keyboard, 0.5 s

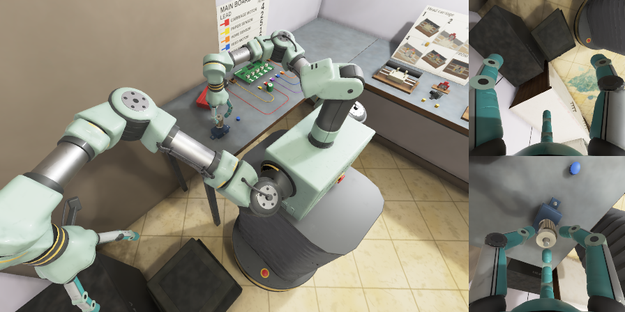R -75 676 702, 0 100 0, 68 -1 -74, 46, tips 0 -31 147, 27 16 147, -27 15 147. L -296 509 82, 0 100 0, 73 0 68, 142, tips 0 82 147, 71 -41 147, -71 -41 147. Base. Camera 787, -1 81 58, 100 1 0

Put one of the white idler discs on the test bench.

R> a1 f1 x12 thumb 0 5 0 index -6 -2 0 middle 5 -3 0
